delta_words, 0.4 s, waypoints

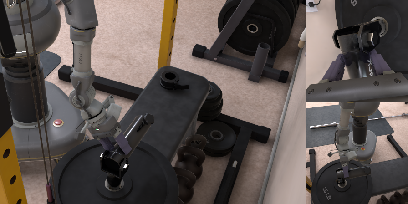R -32 1068 915, 55 78 -30, -68 63 38, 61. Camera 1632, 5 68 73, 100 -7 0

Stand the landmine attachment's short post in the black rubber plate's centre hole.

R left 1 down 5 away 1 tipright 1 close 10
